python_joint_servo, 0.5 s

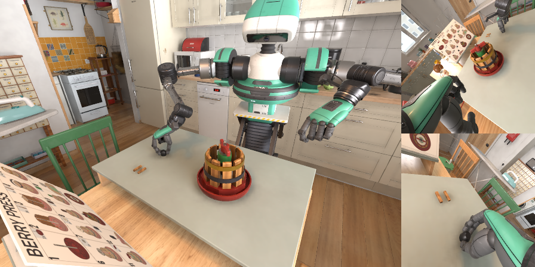R joints 88 68 -104 115 47 -92 123, 448 -353 130, 0 0 -100, 36 -93 0, 19, tips 15 29 125, 24 63 126, 6 64 125, -10 41 57, -22 41 52. L joints 73 81 -59 125 94 -63 -2, 427 222 299, 0 0 -100, -71 70 0, 31, tips 16 -16 107, 16 -79 108, 6 -44 74, -10 -40 66, -22 -39 60. Torso joints 280. Base. Camera 1035 132 595, -80 -39 -45, -43 90 -3
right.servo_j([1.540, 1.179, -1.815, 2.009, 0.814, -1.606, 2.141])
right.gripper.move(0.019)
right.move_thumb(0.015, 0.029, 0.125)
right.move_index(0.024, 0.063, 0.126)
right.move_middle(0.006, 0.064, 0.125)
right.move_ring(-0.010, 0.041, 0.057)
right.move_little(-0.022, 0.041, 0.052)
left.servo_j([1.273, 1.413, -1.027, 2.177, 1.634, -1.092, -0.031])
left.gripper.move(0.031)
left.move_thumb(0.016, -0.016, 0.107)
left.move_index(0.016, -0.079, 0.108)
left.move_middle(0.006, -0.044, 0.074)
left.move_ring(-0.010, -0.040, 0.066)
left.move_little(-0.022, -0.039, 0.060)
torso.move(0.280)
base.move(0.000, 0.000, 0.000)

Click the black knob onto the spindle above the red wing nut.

right.servo_j([1.575, 1.172, -1.778, 2.040, 0.848, -1.658, 2.108])
right.gripper.move(0.004)
right.move_thumb(0.016, 0.040, 0.121)
right.move_index(0.023, 0.057, 0.124)
right.move_middle(0.006, 0.060, 0.123)
right.move_ring(-0.010, 0.043, 0.056)
right.move_little(-0.021, 0.042, 0.051)
left.servo_j([1.272, 1.414, -1.027, 2.177, 1.635, -1.091, -0.032])
left.move_thumb(0.016, -0.015, 0.107)
left.move_index(0.016, -0.079, 0.107)
left.move_middle(0.006, -0.044, 0.073)
left.move_little(-0.021, -0.039, 0.059)
